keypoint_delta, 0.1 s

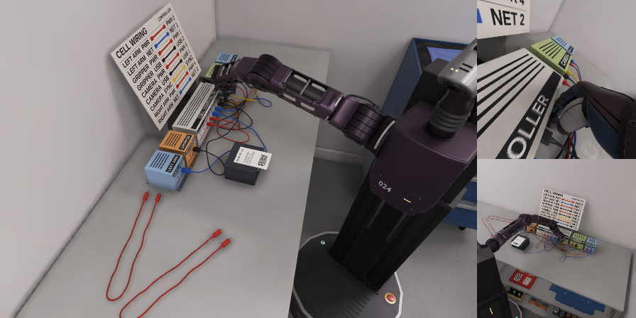R -62 777 1077, -9 99 4, 33 -1 94, 11, tips 14 25 105, 17 49 106, 4 49 105, -9 36 47, -18 36 43. Base. Camera 831, 0 73 68, 100 0 0

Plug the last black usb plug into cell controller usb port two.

R499499500504500510497500489t501507498i500496499m500498499r500500500l500500501 B500500500
